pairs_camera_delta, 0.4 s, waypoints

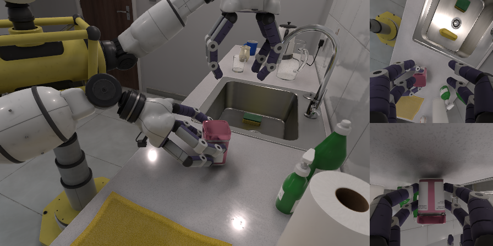R 78 64 667, 84 42 34, -5 -55 83, 66, tips 30 -46 234, 29 46 234, -29 46 234, -29 -47 234. L 161 -165 663, -3 83 55, 100 2 3, 101, tips 30 63 235, 29 -63 234, -29 -63 234, -29 64 235. Camera 1397, 4 -83 -56

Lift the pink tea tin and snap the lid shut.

R: position x=-1 y=+10 z=+5 rotation rx=-0.1 ry=+0.0 rz=+0.2 grip=-15 thumb thumb_x=+0 thumb_y=+19 thumb_z=-6 index index_x=+0 index_y=-28 index_z=-8 middle middle_x=+0 middle_y=-29 middle_z=-8 ring ring_x=+0 ring_y=+30 ring_z=-8 | L: position x=+29 y=-25 z=+29 rotation rx=+0.8 ry=+0.1 rz=-0.3 grip=+1 thumb thumb_x=+0 thumb_y=+0 thumb_z=+0 index index_x=+0 index_y=-1 index_z=+0 middle middle_x=+0 middle_y=-1 middle_z=+0
